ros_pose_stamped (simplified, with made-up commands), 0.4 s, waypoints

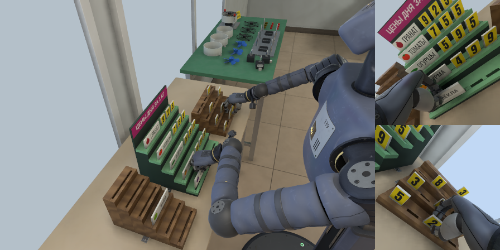R 397 -563 862, 22 -14 -96, 97 -10 24, 19, tips 15 29 125, 24 64 125, 6 64 125, -10 40 66, -22 39 59. L 476 -110 882, 11 -1 -99, -99 13 -11, 1, tips 15 -38 124, 23 -54 126, 6 -55 125, -10 -43 56, -22 -42 51. Base. Camera 333 587 1729, 20 -74 -64, -97 -23 -4
right_pose: {position: {x: 0.3970, y: -0.5629, z: 0.8619}, orientation: {x: 0.740, y: 0.659, z: 0.035, w: 0.129}}
right_gripper: {position: 0.0194}
right_thumb: {thumb_x: 0.0149, thumb_y: 0.0294, thumb_z: 0.1247}
right_index: {index_x: 0.0239, index_y: 0.0641, index_z: 0.1253}
right_middle: {middle_x: 0.0060, middle_y: 0.0636, middle_z: 0.1254}
right_ring: {ring_x: -0.0097, ring_y: 0.0402, ring_z: 0.0658}
right_little: {little_x: -0.0218, little_y: 0.0388, little_z: 0.0592}
left_pose: {position: {x: 0.4757, y: -0.1100, z: 0.8821}, orientation: {x: -0.659, y: 0.750, z: -0.041, w: 0.038}}
left_gripper: {position: 0.0007}
left_thumb: {thumb_x: 0.0145, thumb_y: -0.0384, thumb_z: 0.1242}
left_index: {index_x: 0.0233, index_y: -0.0535, index_z: 0.1259}
left_middle: {middle_x: 0.0064, middle_y: -0.0546, middle_z: 0.1248}
left_ring: {ring_x: -0.0098, ring_y: -0.0426, ring_z: 0.0559}
left_little: {little_x: -0.0221, little_y: -0.0417, little_z: 0.0506}
base: {forward: 0.0000, left: 0.0000, turn_left: 0.000}

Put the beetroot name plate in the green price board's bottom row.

right_pose: {position: {x: 0.3971, y: -0.5630, z: 0.8620}, orientation: {x: 0.740, y: 0.659, z: 0.035, w: 0.129}}
right_gripper: {position: 0.0199}
right_thumb: {thumb_x: 0.0149, thumb_y: 0.0295, thumb_z: 0.1247}
right_index: {index_x: 0.0239, index_y: 0.0648, index_z: 0.1259}
right_middle: {middle_x: 0.0069, middle_y: 0.0630, middle_z: 0.1250}
right_ring: {ring_x: -0.0097, ring_y: 0.0397, ring_z: 0.0663}
right_little: {little_x: -0.0216, little_y: 0.0388, little_z: 0.0593}
left_pose: {position: {x: 0.4773, y: -0.1100, z: 0.8772}, orientation: {x: -0.677, y: 0.734, z: -0.046, w: 0.025}}
left_gripper: {position: 0.0000}
left_thumb: {thumb_x: 0.0169, thumb_y: -0.0591, thumb_z: 0.1157}
left_index: {index_x: 0.0210, index_y: -0.0429, index_z: 0.1217}
left_middle: {middle_x: 0.0057, middle_y: -0.0464, middle_z: 0.1205}
left_ring: {ring_x: -0.0098, ring_y: -0.0428, ring_z: 0.0556}
left_little: {little_x: -0.0217, little_y: -0.0417, little_z: 0.0505}
base: {forward: -0.0001, left: 0.0000, turn_left: 0.000}
